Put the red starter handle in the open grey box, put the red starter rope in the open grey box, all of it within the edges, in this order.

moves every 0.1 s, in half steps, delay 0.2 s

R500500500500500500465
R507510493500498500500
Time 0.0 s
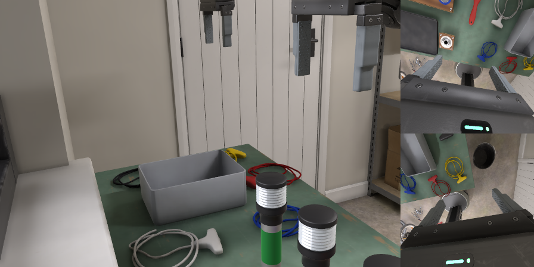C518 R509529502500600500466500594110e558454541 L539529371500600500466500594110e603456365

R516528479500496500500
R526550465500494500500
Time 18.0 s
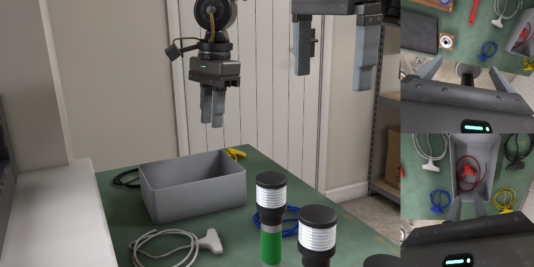C518 R502560434491599495445499583028e545483485 L540529371500600500466500594110e603456365

L500500500
hold
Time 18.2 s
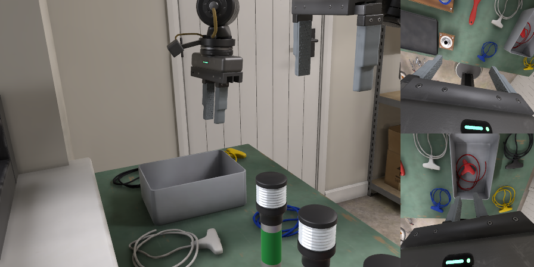C518 R502559434491599495445499583028e545481486 L540529371500600500466500594110e603456365

hold
hold
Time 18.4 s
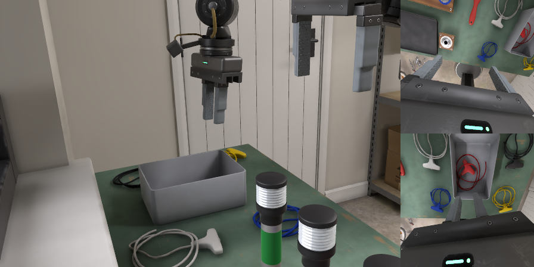C518 R502559434491599495445499583028e545481486 L539529371500600500466500594110e603456365

R500500500
hold
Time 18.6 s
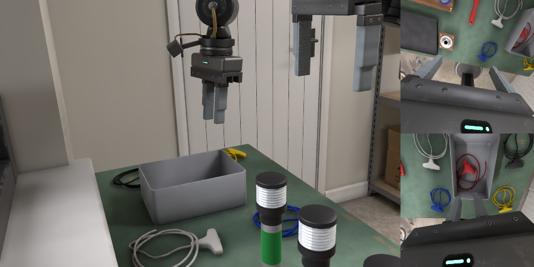C518 R502559434491599495445499583028e546481486 L540529371500600500466500594110e603456365

hold
hold
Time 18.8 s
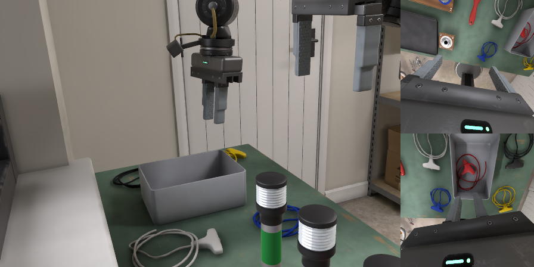C518 R502559434491599495445499583028e546481486 L540529371500600500466500594110e603456365

hold
hold
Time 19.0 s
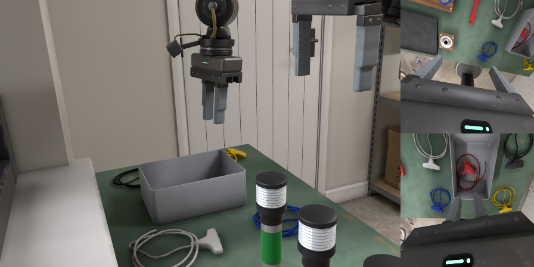C518 R502559434491599495445499583028e546481486 L539529371500600500466500594110e603456365

done
